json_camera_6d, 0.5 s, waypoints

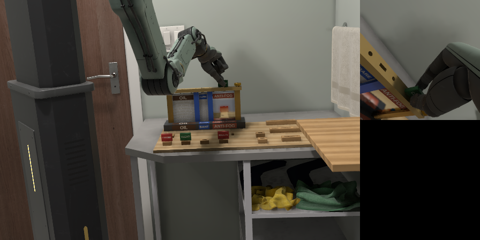R 170 -155 1700, 57 79 24, 17 -40 90, 0, tips 19 45 148, 22 67 150, 8 54 76, -13 51 67. Base. Camera 444, -7 -97 -23
{"arm": {"position": [0.170, -0.155, 1.700], "rotation": [-0.805, 0.469, 0.363, 0.171, -0.403, 0.899], "gripper": 0.000, "thumb": [0.019, 0.045, 0.148], "index": [0.022, 0.067, 0.150], "middle": [0.008, 0.054, 0.076], "ring": [-0.013, 0.051, 0.067]}, "base": [0.000, 0.000, 0.000]}

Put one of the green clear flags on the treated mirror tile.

{"arm": {"position": [0.170, -0.154, 1.700], "rotation": [-0.805, 0.469, 0.363, 0.171, -0.402, 0.899], "gripper": 0.001, "thumb": [0.020, 0.040, 0.149], "index": [0.021, 0.071, 0.151], "middle": [0.008, 0.054, 0.076], "ring": [-0.013, 0.051, 0.068]}, "base": [0.000, 0.000, 0.001]}
